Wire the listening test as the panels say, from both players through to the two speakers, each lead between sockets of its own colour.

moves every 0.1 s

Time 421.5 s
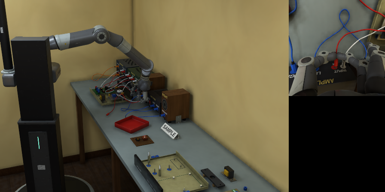C520 R496740871483597516460479589000t500488658i530594676m500508660r470594676e433613834

R508518504
R504511502m500490494
R502505501t500506497m500491495
R501502501500500499500t500503498m500494497
Ri500501499r500501500
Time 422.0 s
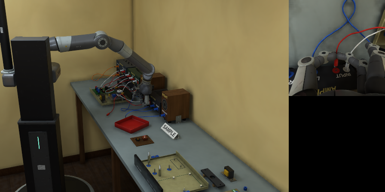C520 R499746872485597516460479589000t500488658i530594676m500509660r470594676e433620835

Ri500502499r500502499
Rr500502499
hold
hold
Ri500501499r500501500
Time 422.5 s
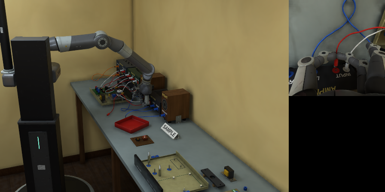C520 R499746872485598516460479589000t500488658i530596675m500508660r470596675e433620835

hold
hold
Ri500501500m500495497
R501500501t500503499i500503499m500496498r500502499
R502500502i500506498r500505497
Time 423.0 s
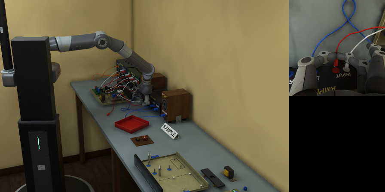C520 R499745872485598516460479589000t500488658i530598674m500509660r470598675e433620835

R503500502500501500500t500502499i500507496m500497498r500508496
R503501502i500507496r500508495
R503501502i500506496r500507496
R503501502i500505497r500505497
R503499501501500496500
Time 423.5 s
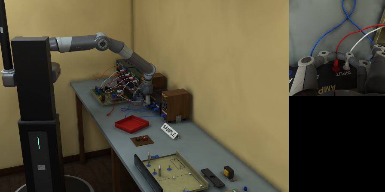C520 R500746873485598516461479590000t500488658i530608669m500509660r470608669e433623835

R502497501503500492500
R501493501505500491500
R500493501505500491500
R502496501504501490500
R503498501504501490500t500503498i500501499m500496498
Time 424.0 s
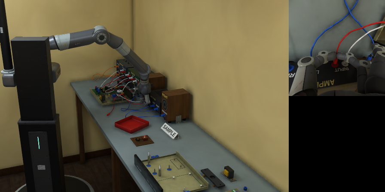C520 R501744874501597523458479588000t500487659i530609669m500509660r470609669e433610831

R504498501503500493500i500501500m500495498
R505499502t500504497i500499501r500499501
R506499503i500497502r500497501
R507498503i500496502r500497502
R509498503i500497502r500497501
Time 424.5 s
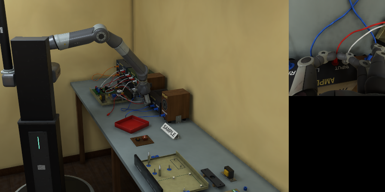C520 R503744874507596526457480588000t500487659i530607670m500509660r470607670e433609829

R510498504
R510497504
R511496505
R514496506
R516496506
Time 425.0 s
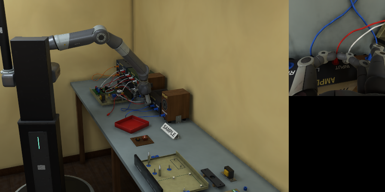C520 R504744874505597525458479588000t500487659i530606671m500509661r470605670e433611829

R518495507
R520495508
R502502501500500500500
hold
hold
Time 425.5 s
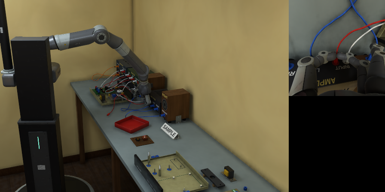C520 R504745874505597525459479589000t500487658i530606671m500510660r470605670e433610829

hold
hold
hold
R500500500t500503499i500501499m500496498r500502500
R498500499t500499499i500508495m500500499r500508496
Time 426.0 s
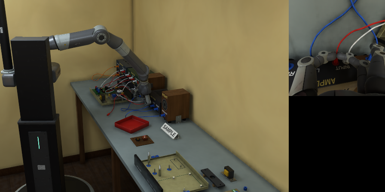C520 R504745874505597525458479588000t500487658i530606671m500509660r470606670e433610829

R497501499t500495499i500515489m500506499r500513491
R496501499t500493500i500516489m500508500r500515489
R494499498500502500500t500494500i500512490m500508500r500512490
R491497496499506500500m500504500
R482495492499514501500r500502498
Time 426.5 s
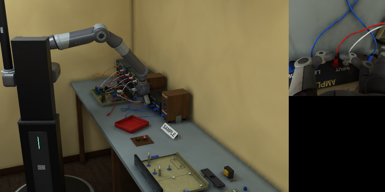C520 R501744873506597525462480590013t500481658i530624658m500517660r470621660e432607829

R472494489498523501500i500501499
R464493485497531501500r500503497
R460493484497537501500r500505496
R460494484498540502500
R463495485498541503500
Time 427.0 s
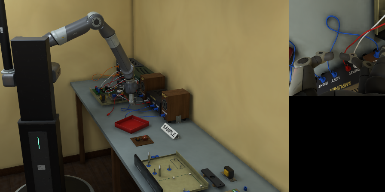C520 R482741865516598515521482596014t500480658i530624657m500517660r470622659e423589839

R464496485498541503500
R464497486498541503500r500502498
R464498487498541503500
R465499487499542503500
R465500488499542503500e473500539
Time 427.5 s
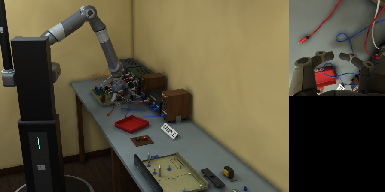C520 R463739856517599499585486551014t500480658i530624657m500517660r470623659e410581857

R464501488500541503500e474503537
R464503489500539503500r500503497e478505530
R466506490500537503500e483506523
R472509493501532502500e488508519
R478510497501525501500e492510515
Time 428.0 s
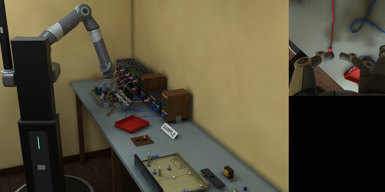C520 R444742850508599491598490482014t500480658i530624657m500518660r470622659e400583871

R486509500500516501500e495509511
R494507501500509501500
hold
hold
hold
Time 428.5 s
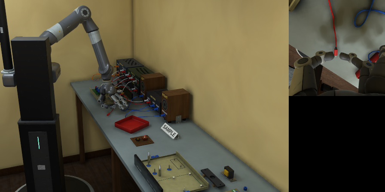C520 R441744850505599490593492465014t500480658i530624657m500518660r470622659e399586874

R500503500
R501506500
R501511500500499500500
R501515501500498499500
R501517501
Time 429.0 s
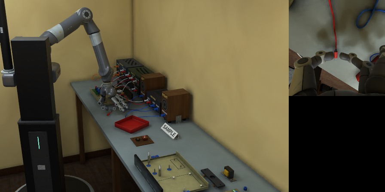C520 R441749851506599490594491467014t500480658i530624657m500518660r470622659e402589873

R501517500500499500500t500504500m500496500r500502498
R500513501t500505500
R500507500m500495500
R500503500t500504500m500495500r500503497
Rt500504500m500495500
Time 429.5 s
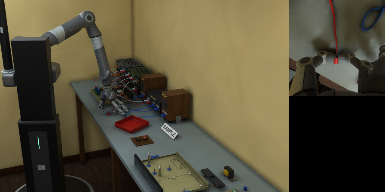C520 R441755851506599490594491468004t500485658i530624657m500512660r470621660e405594872

Rm500495500
Rt500499500m500499500
R500499500t500501498i500498502m500496497r500502498
R500497500t500503498i500496504m500495497r500500499
R500493500i500494505r500499501
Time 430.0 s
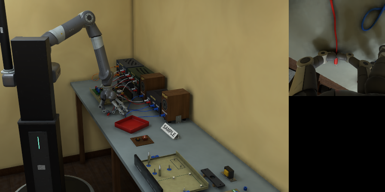C520 R441754851506599490594491468000t500486657i530623658m500509659r470619662e405593872

R500490500i500492506m500495498r500499501
R500486500i500492506m500494497r500499501
R499484500t500504498i500492506m500494497r500497502
R500486500i500492505m500494497r500496503
R500491500t500505498i500492505m500493496r500496503
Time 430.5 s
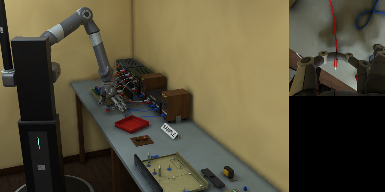C520 R441747851506599491594491468000t500487657i530611667m500508659r470615665e401588873

R500495500i500492505m500492496r500494504
Rt500505497i500493504m500491495
Rt500506497i500492504m500490495r500495503
Ri500492504r500494504
R500501500i500494503r500493504
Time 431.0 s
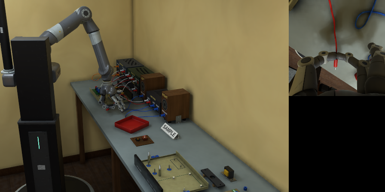C520 R441746851506599490594491468000t500488658i530600674m500507660r470608670e400587873

R500504500i500496502m500490494
R500508500t500507496i500497502
R500514500r500496502
R500518500
R500515499
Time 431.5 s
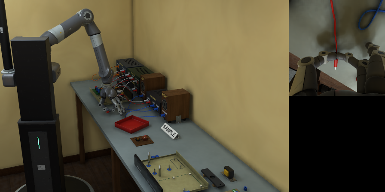C520 R441752851506599490594491468000t500488658i530595676m500507660r470600674e404591872

R500510500r500498501
Rt500503498i500505497m500495496r500505497
Rt500497499i500512494m500503499r500515491
Rt500493500i500523486m500509500r500521486
Rt500492501i500516490m500510501r500520486
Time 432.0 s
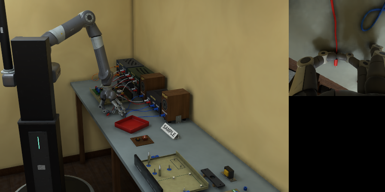C520 R441755851507599490594491468001t500486657i530608670m500510659r470612667e406593871

Rt500494501i500515489r500513490
Ri500509492
Rt500499500m500501500
R500500500
Rr500501499
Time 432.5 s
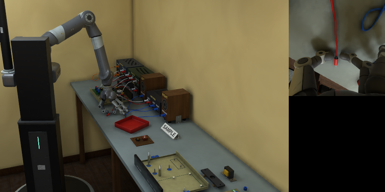C520 R441755851506599490594491468014t500480658i530624657m500518660r470624658e405593871

hold
hold
R500500498
R499500497r500502498
R499500496
R499501496
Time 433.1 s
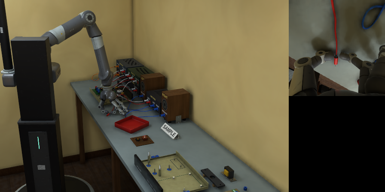C520 R441755849506599490594491468014t500480658i530624657m500518660r470623659e406593870

hold
hold
R500500500
Rt500505500m500495500r500502498
hold
Rm500495500
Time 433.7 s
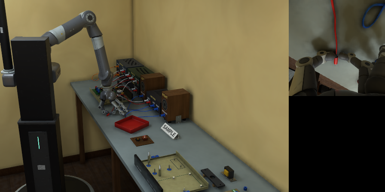C520 R441755849506599490594491468007t500484658i530624657m500514660r470622659e407593869

Rt500504500m500495500
Rt500503500m500495500
Rt500504500m500495500
Rt500499500m500499500
Rt500503498i500498502m500494497r500501499
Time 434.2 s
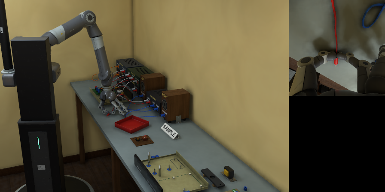C520 R441755849506599490594491468000t500486658i530624657m500510661r470622660e407593869

Ri500495505r500499501
Ri500494505r500498502
Ri500493506r500498502
Ri500496503
Ri500496503r500498501
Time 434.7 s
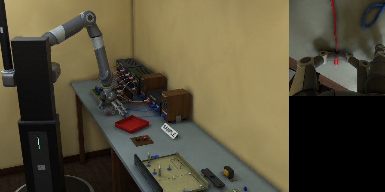C520 R441755849506599490594491468000t500486658i530617664m500509660r470618663e407593869

R500499500
R500496500i500497502
R500491500
R500487500t500504498i500496503m500494496r500503497
R500484500i500495503m500493496r500503498
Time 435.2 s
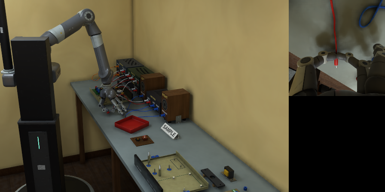C520 R441751849506599490594491468000t500487658i530612667m500508660r470612668e405590870

R500485500t500505498i500495503r500502498
R499489500i500495503m500492495r500502498
R500493499t500506497i500494503m500491495r500499500
Ri500493504m500490494r500494504
Ri500493504r500492505
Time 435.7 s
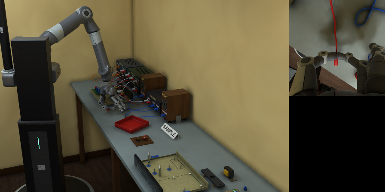C520 R441746849506599491594491468000t500487658i530603672m500508660r470610668e402586871

Rt500507496i500494503m500489493r500492505
Ri500494503r500493504
R500498499r500493504
R499493498500499500500
R499484495500496499500i500498501r500495502
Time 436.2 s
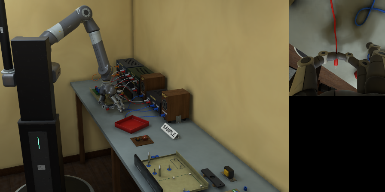C520 R441744848506599491595491469000t500487658i530597675m500508660r470600674e401585871

R500472492500492499500
R500459491500486498500i500498501r500497501
R500448495500480497500r500497501
R502445504500474497500
R505449517501469496500
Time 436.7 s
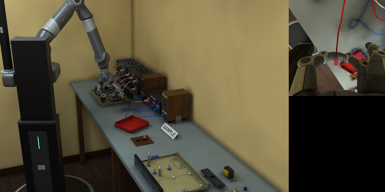C520 R442719848515599495599485505000t500487658i530595676m500508660r470595676e391564860

R508460530501466496500
R510472540501465496500
R512482547502465496500
R514490549503465497500e509497484
R515496550505465497500e519503484
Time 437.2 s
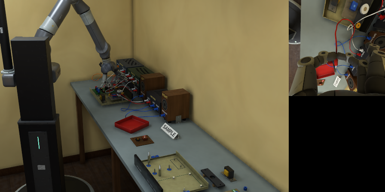C520 R448707872520597512573477565000t500487658i530595676m500508660r470595676e385554850

R515502550505465498500e528509484
R517506552505465498500e534516484
R518509552506466499500e537522487
R519512551507467500500e538529491
R521515550506467500500e539536495
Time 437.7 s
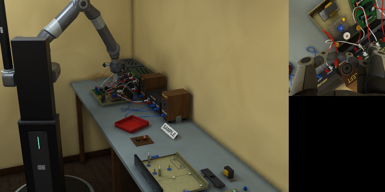C520 R457711900508595530518469593000t500487658i530595676m500508660r470595676e402564846

R523519549506469500500e539543500
R525521548506471501500
R526522544505473502500
R526523537505477502500
R524521528504483501500
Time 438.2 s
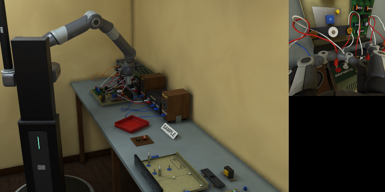C520 R470722923488592537472461588000t500487658i530595676m500508660r470595676e419591850

R520517518503488500500
R514512512502492500500
R508507506
R504503503501499500500
hold
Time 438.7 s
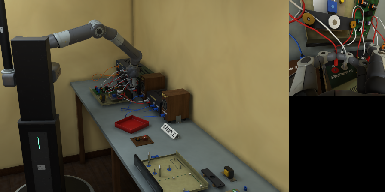C520 R476727928483591537463459583000t500487658i530595676m500508660r470595676e424606853

hold
hold
R500500500t500506497m500490495
R502500500500501500500t500505497m500492495
R503501501t500504498m500493496
R503501501500501500500
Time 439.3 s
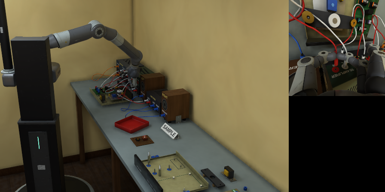C520 R476727928484591537463459584000t500487658i530595676m500508660r470595676e424607853

R503501501m500494497
R504500501t500503498i500501499r500502500
R504501502i500503499m500495497r500503499
R503501502i500505498r500504498
R503500502501501498500i500505498r500504498
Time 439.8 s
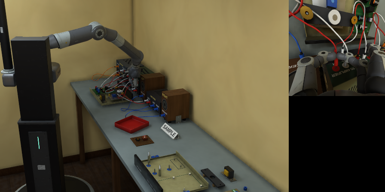C520 R478728929484591537464459584000t500487658i530598675m500508660r470598675e424609854

R502497500502501496500i500504498r500504498
R502494499502501495500i500504498r500504498
R502494500502501494500t500503499i500503498r500503498
R502495500503501494500i500503498r500503498
R503495501503501494500
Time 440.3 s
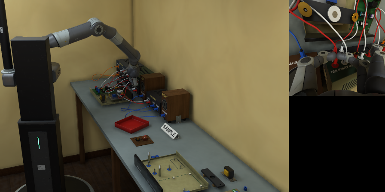C520 R479726929494591542462459583000t500486659i530603672m500508660r470603672e424602851

R505497501503501494500
R505498501502500496500
R505499501
R507499502500500499500
R509499503
